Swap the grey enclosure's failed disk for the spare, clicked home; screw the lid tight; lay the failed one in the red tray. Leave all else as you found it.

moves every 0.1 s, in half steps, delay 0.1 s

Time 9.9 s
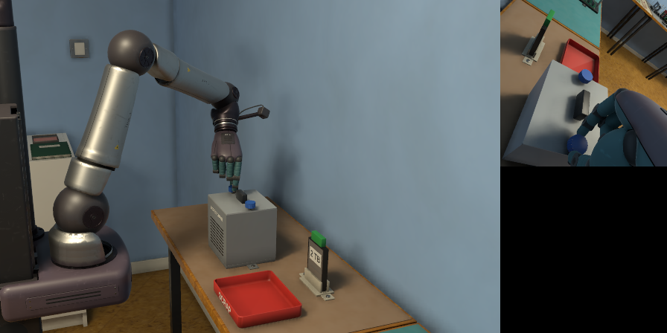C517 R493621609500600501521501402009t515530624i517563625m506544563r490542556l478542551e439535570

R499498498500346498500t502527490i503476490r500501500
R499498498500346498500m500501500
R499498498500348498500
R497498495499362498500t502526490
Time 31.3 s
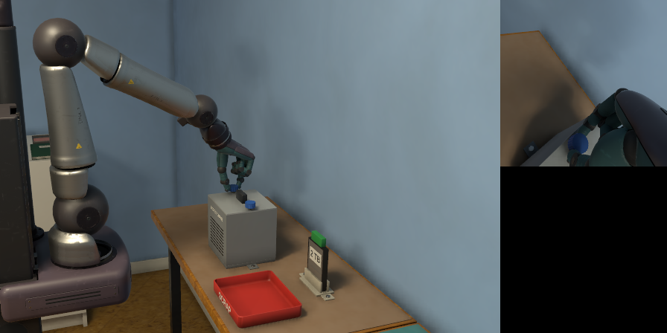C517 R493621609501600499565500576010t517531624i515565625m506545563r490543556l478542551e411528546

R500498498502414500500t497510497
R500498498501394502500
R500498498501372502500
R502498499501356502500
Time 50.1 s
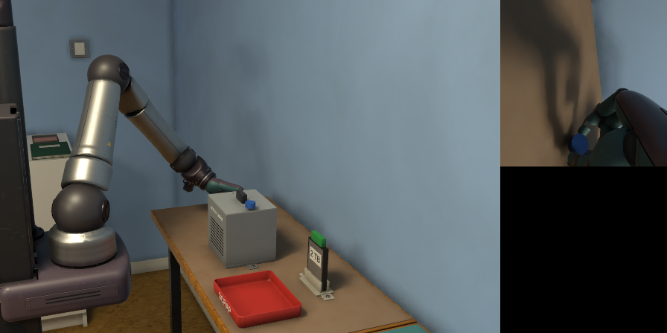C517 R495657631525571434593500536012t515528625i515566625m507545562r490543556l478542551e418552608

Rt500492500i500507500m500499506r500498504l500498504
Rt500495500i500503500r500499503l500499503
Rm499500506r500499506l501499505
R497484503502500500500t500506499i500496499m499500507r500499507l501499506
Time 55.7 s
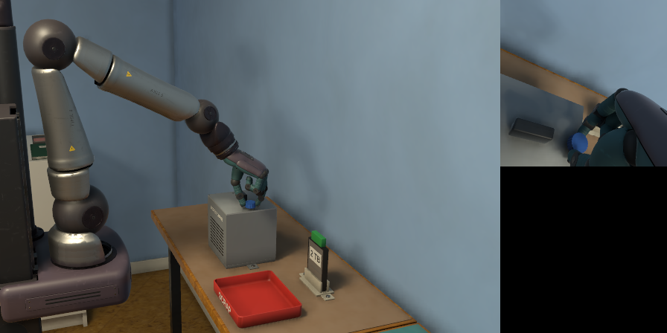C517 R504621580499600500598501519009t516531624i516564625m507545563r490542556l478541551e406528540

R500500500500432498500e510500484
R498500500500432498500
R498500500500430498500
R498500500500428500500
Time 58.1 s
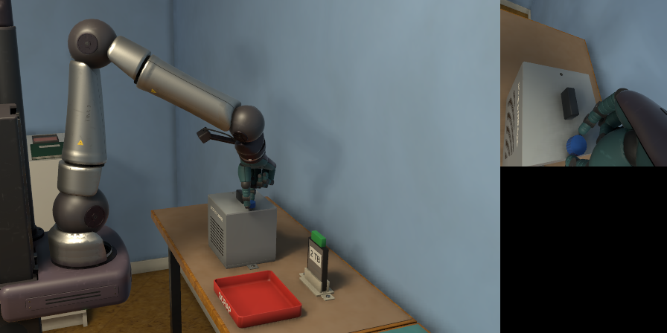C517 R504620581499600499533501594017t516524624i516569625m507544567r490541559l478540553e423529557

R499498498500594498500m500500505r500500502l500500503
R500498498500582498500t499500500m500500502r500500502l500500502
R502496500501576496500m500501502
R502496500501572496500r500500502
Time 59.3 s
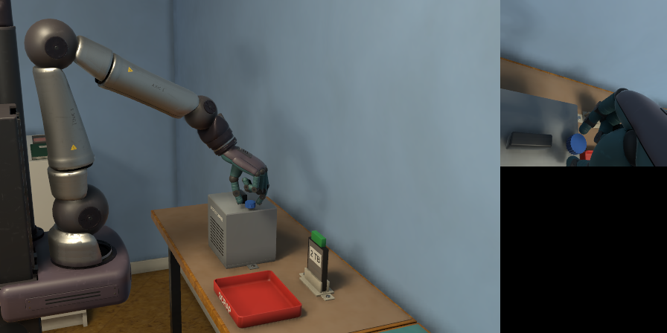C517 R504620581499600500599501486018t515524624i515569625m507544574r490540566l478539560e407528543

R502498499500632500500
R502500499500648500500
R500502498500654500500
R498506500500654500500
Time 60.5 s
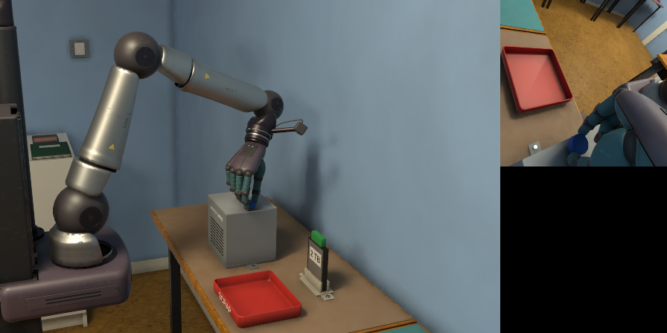C517 R504621581500600500451500413011t515528624i515565625m507544574r490540566l478539560e443536568

Rt503529489i504473489
Rt503528490m500500497r500500497l501501497
R499498498500498500500t503526490i504475490m500500497r500500497l501501497
R499498498500464500500t503522492i503479492m500500497
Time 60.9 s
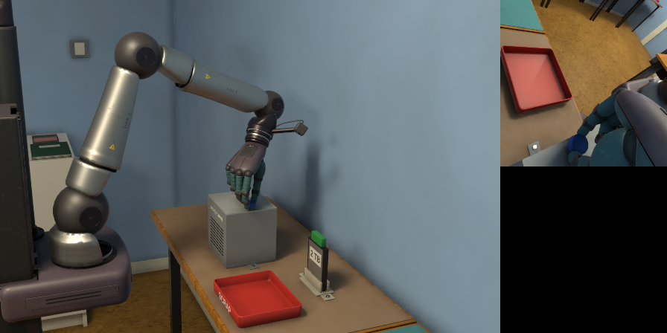C517 R504621581500600500451500413009t515530624i516563625m507544571r490540563l479539556e443536568

R501498496500418498500t503519494i500482494m500500497r500500497l500500498
R501496496500376498500t507516495i495485494m500500497r500500497l500500498
R499496498500356498500t507515496i498487495m500500497l500500498
R499498498500348500500m500500497r500501497l500501498
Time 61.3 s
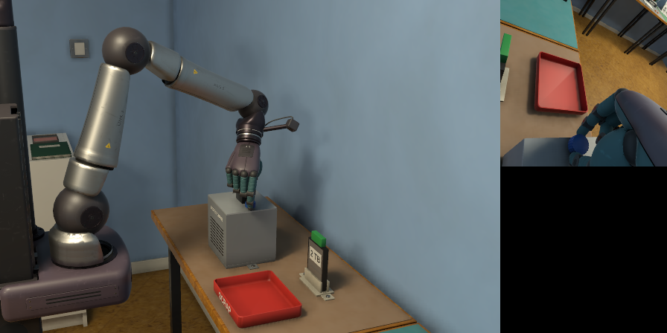C517 R504621581500600501494501400009t515529624i516564625m507544567r490540559l479540553e437533565

R500498498500346500500t502514496i501487496m500500497
R500498498498346500500i502488496m500501498l500501499
R498498500499346498500
R498498500500362498500t500513497i502489497m500501499r499501499l500501499
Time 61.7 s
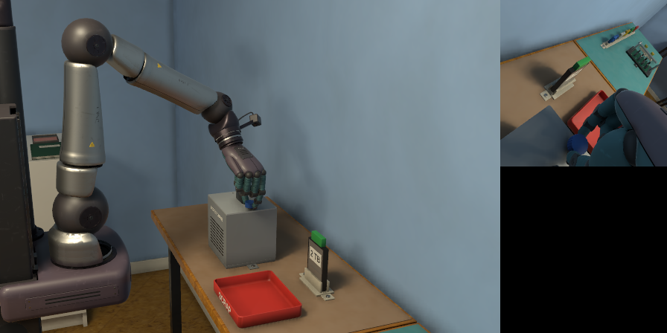C517 R504621581499600500580501440010t517529624i515564625m507545563r490541557l478541552e417528550

R498498500501382496500
R500498500500402498500t499512497i502488497r500502499
R500498500500412498500
R500498500500422498500i502487496
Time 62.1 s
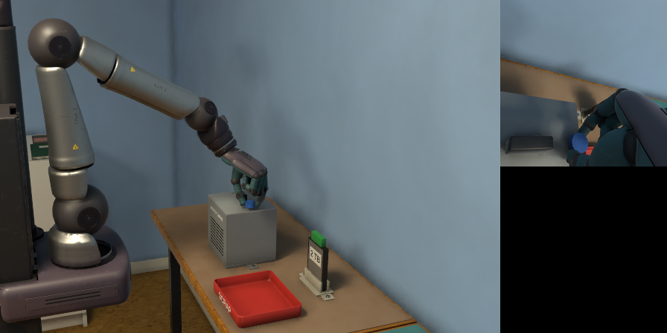C517 R504621581499600500600501497010t517531624i515565625m507545563r490542556l478542551e407528543

R500498498500428498500
R500498498500432498500
R500498498500434498500
R500498498500432498500t499510497
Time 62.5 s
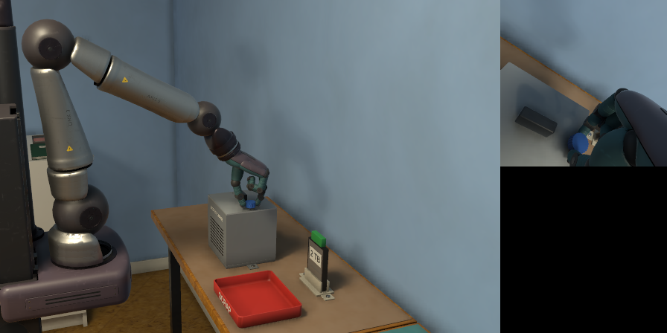C517 R504621580499600500595501532010t517531624i515565625m507545563r490543556l478542551e406528541

R500498500500430498500
R500498500500428500500
R500498500500426498500
R500498500502422499500
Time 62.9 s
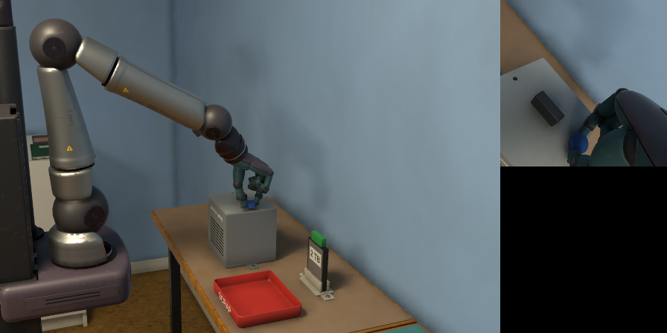C517 R504621580499600499576501565010t516530624i515565625m507545563r490543556l478542551e409528543

R498498500502406499500
R500498500502390499500e593510591
R500498500500370498500
R500498500500358498500
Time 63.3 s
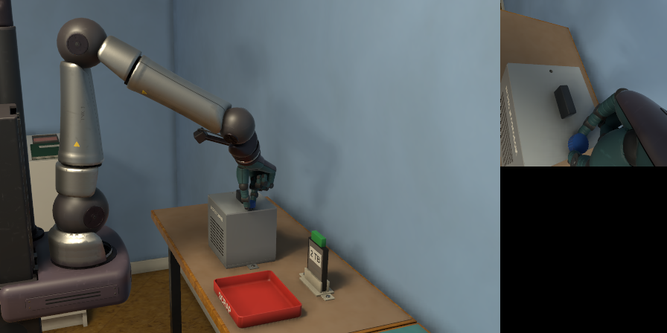C517 R504621581500600499523501597010t516530624i515565625m507545563r490543556l478542551e423529557

R498498500502350500500t499511497
R499498498501346502500
R499498498501344502500e600546552
R499498498500348502500t498511497i502489497
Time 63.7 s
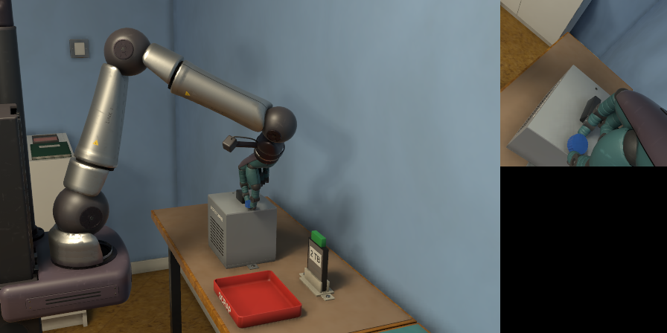C517 R504621581501600500441501581010t516530624i515564625m507545563r490543556l478542551e443535568

R499496498500414502500t499505499i501495499
R499494498500510502500t500499500i500501500
R497494497500592500500t500497500i500502500
R497492497500634500500t500496500i500504500
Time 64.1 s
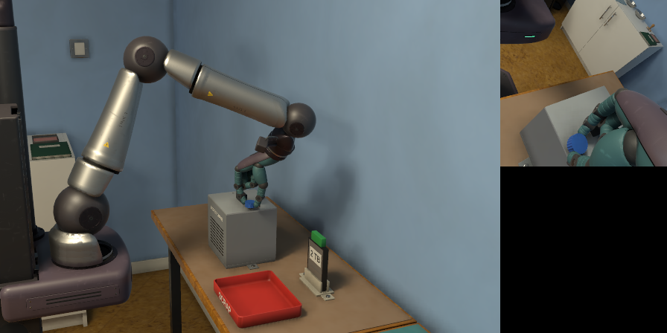C517 R504621581500600500422500563012t516528624i515566625m507545563r490543556l478542551e447538570

R499492498500650500500
R499492498502654500500t500497500i500502500m500499502r500499501l500499501
R499494498502652500500m500499506r500497503
R497496497502648500500i500501500m500498507r500498506l501498505
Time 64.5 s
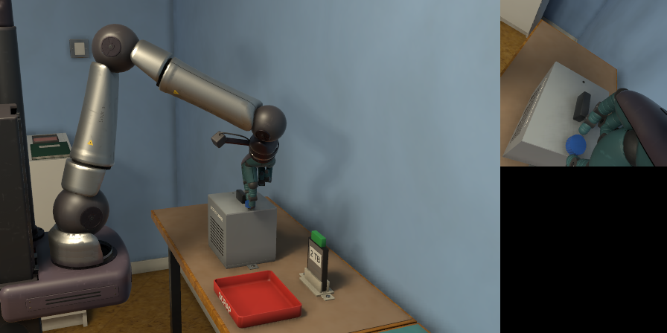C517 R504620581500600499505501600017t516524624i515569625m507544565r490541557l478541552e428530559

R497498497502632499500m499499507r500499504l501499504
R499500498500612498500m499500506r500500503l501498504
R499498498500592498500m499501503r500500502l501498503
R500498500499582498500m500500502l500499503
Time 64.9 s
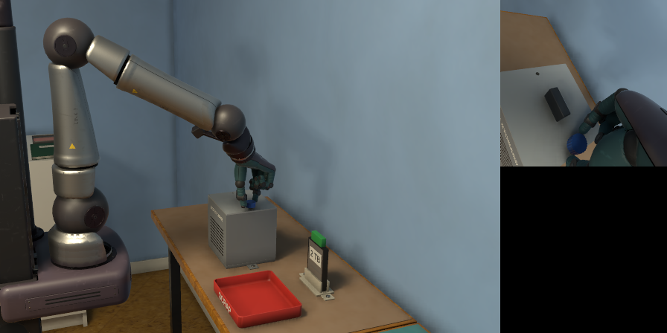C517 R504620580499600500562501578018t516524624i515570625m506543572r490540561l479539556e414528548

R500496500499576498500m500500501r500500502l500500502
R501496502501572496500r500500502
R501496502501570496500l500501501
R501498502500568498500r500500502
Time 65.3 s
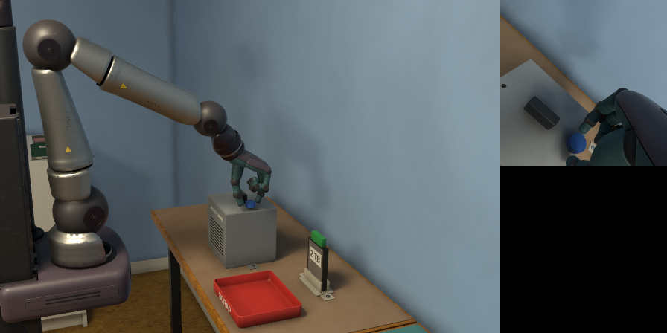C517 R504620580499600500589501545018t516524624i515570625m506543573r490540564l479538558e406528540

R500498500500570500500
R500498498500574500500l500500501
R502498499500580498500
R502498499500582498500
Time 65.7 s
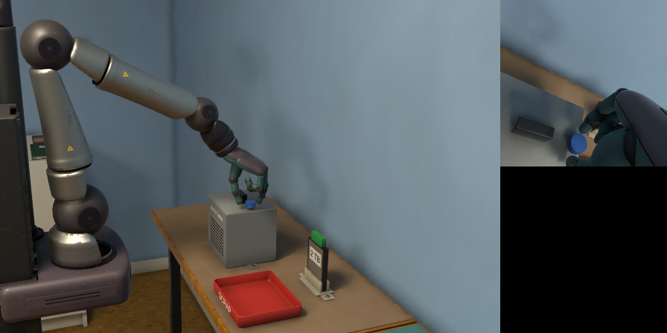C517 R503620581499600500600501502018t516524624i515570625m506543573r490540566l478539560e405528542

R502498499500592498500
R503498497500614498500
R502500499500634498500
R502500499500648500500
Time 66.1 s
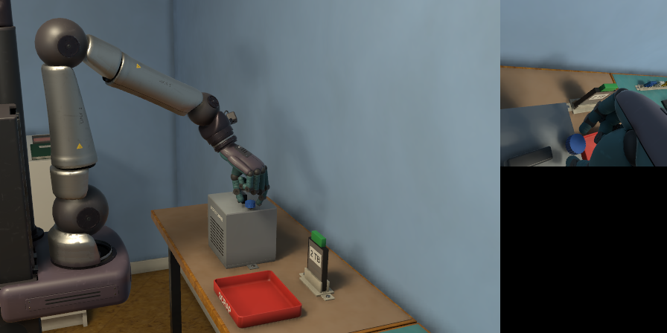C517 R504620581500600501584501445018t516524624i515570625m506543573r490540566l478539560e414528548

R500502500500652500500
R498504500500654502500
R496506499500656502500t499500500
R497508497500656502500
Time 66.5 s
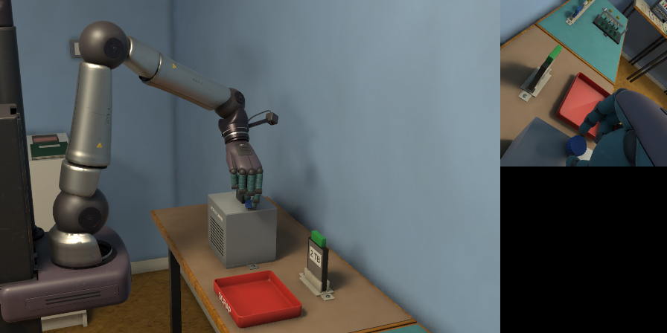C517 R504620581501600501523501403018t516524624i515570625m506543573r490540566l478539560e428530557

R499506498500638502500t500505500i500496500
R499504498500592502500t500505500
R498502500500548502500i500496500
Rt500504500i500496500
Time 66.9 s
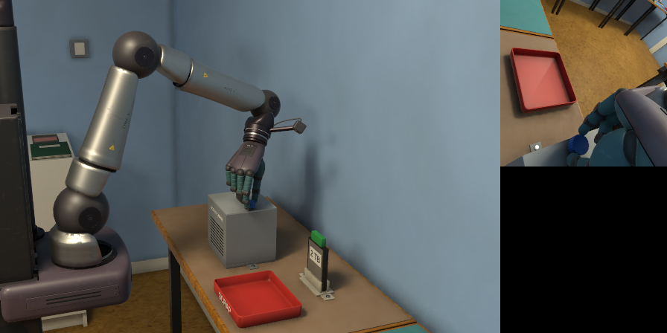C517 R504621581501600500453500411012t515528624i516567625m506543573r490540566l478539560e443535567

Rt500499500i500496500
R499500498t500504499i500496499l501500499
R499500498502500500500t501509498i501492498m500500498r500500498l501500498
Rt501513496i501489496m500500497r500500497l501500497
R499498498502496500500m500500497
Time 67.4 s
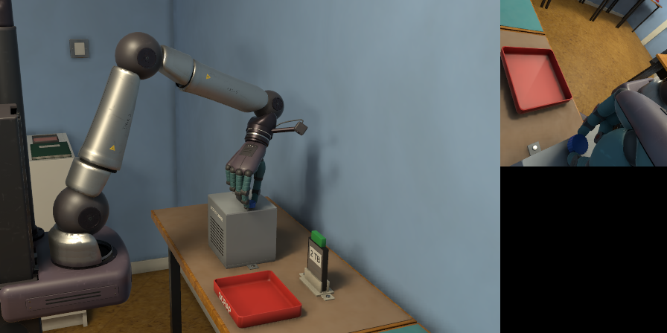C517 R504621581500600500451500413010t515529624i516565625m506543573r491540565l479539558e444536567

R499498498500460500500t501513497i502488497m500500497r500500497l501500497
R499498498500414500500i502489497m500500497r500500497
R499496498500374500500m500500497l500500498
R499498498500354498500i501488497m500500497r499500497l500500498
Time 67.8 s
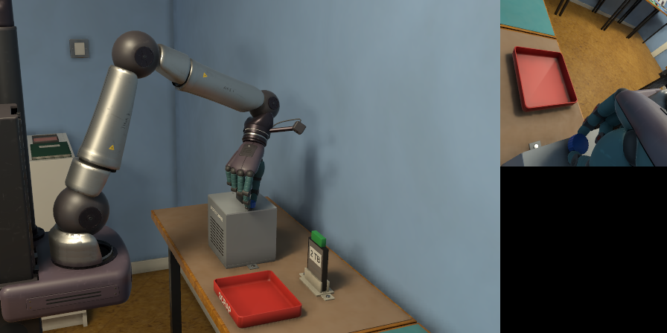C517 R504621581500600500477500403009t516530624i516564625m506543569r491540561l480539555e438533564

R500498498500348498500
R499498498499346498500m500500497r500501497l500501498
R499498498499346498500
R499498498499348498500
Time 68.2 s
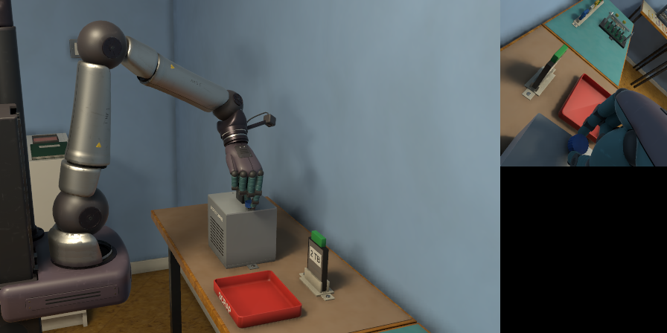C517 R504621581500600501549501413009t515530624i515564625m506543566r490540559l479539553e425529555

R499498498499364498500t500513496m500501498r499501499l500501499
R499498498499386498500
R498498500500404498500
R499498498502414500500i502488496m500501499r500501499l500501499
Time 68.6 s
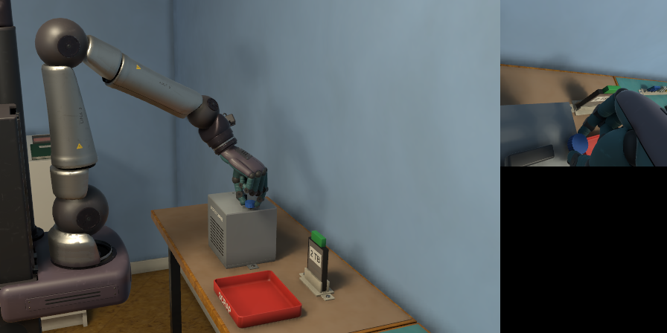C517 R504621581500600500596500474009t516530624i515565625m506544563r490541557l478541552e409528545

R500498498502422500500
R500498498502428499500t499511497r500501499
R500498498502434499500
R500498498500436498500
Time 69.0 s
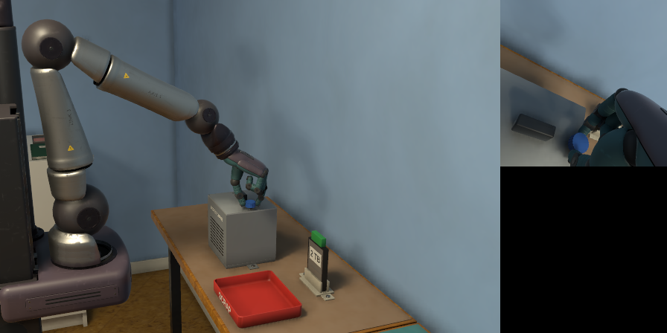C517 R504621581499600500598501520009t516531624i515565625m506545563r490542556l478542551e405528542

R500498498500434500500
R500498498500430500500
R500498498502426500500
R500498500502424500500
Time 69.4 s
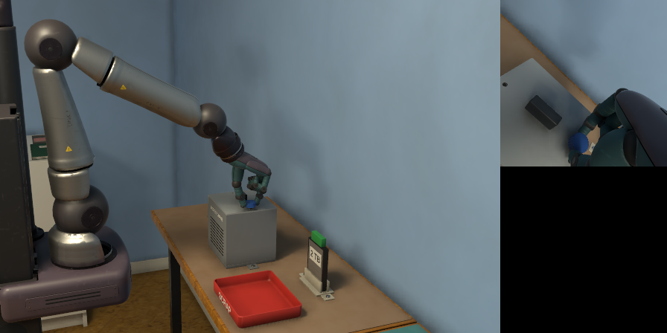C517 R504621580500600499581501558009t515531624i515566625m506545562r490542556l478542551e409528543

R502498500502416499500
R502498500502398500500
R502498500502378500500e609512593
R502498500502360500500
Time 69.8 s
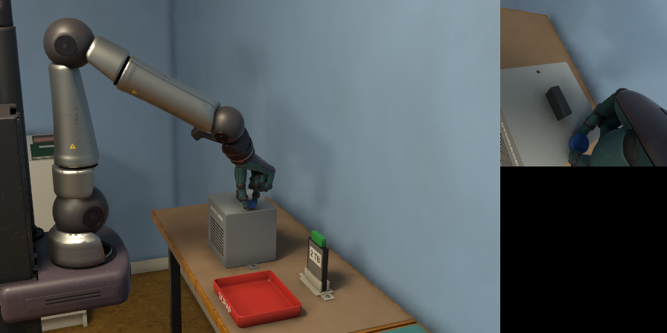C517 R504621580500600499551501586009t515531624i515566625m506545562r490542556l478542551e416528549

R500498500502350499500
R500498500502346500500
R498498500502346500500e612544557
R499498498501346502500
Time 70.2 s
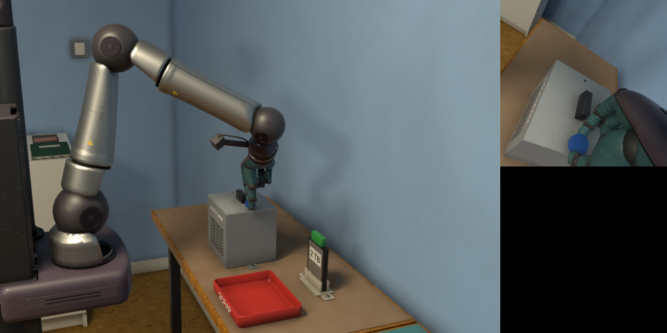C517 R504621581501600499473501596010t515530624i515565625m506545562r490542556l478542551e436532563

R499498498500368502500t499508498i501491498
R498496500500450502500t500502499i501497499
R498494500500544502500t500499500i500501500e484490492
R499492498500614500500t500497500i500504500
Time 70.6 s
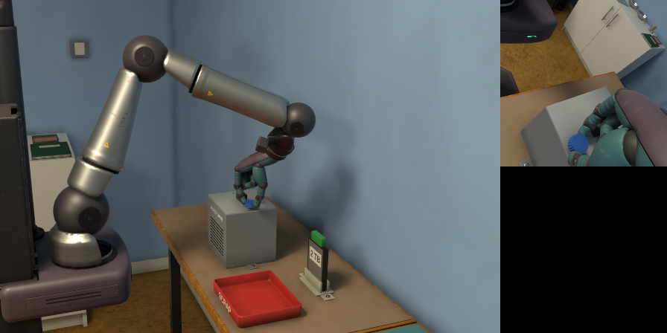C517 R504621581501600500418501557011t515529624i515565625m506545562r490542556l478542551e446537568

R499492498500644500500t500497500i500505500
R499492498502652500500i500503500
R499494498502654500500t500497500i500501500m500499503r500499502l500499502
R499496498502650500500m500498507r500499504l501498503
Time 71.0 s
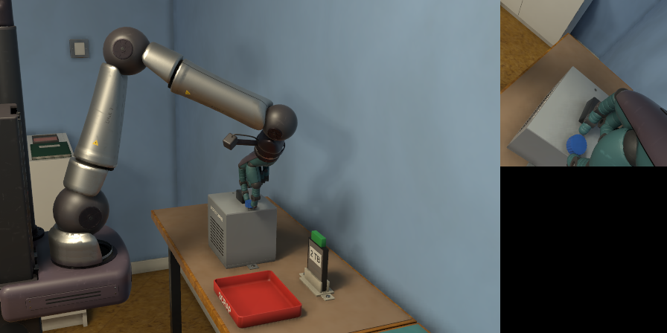C517 R504620581500600499481501598017t515526624i515569625m506545562r490542556l478542551e431530560

R499496498502644500500m500499508l501498506
R499498498502624499500m500499507r500499506l500499503
R499498498500604498500m500500505
R500498500500588498500m500500502r500499505l500500502
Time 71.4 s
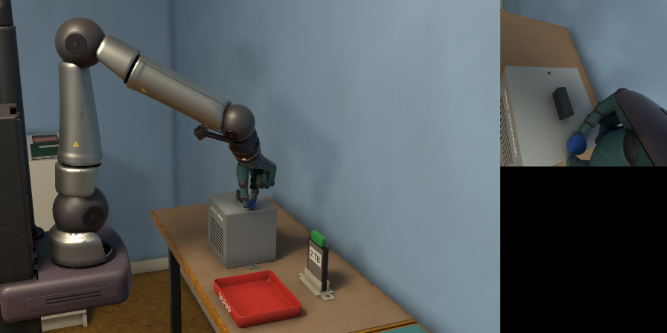C517 R504620580499600500549501587017t515524624i515569625m506543570r490541561l479540556e416528550

R500498500500580498500m500500502r500500502
R500496502501574496500m500501502r500500502
R500496500501572496500l500500502
R501496502500570498500r500500501
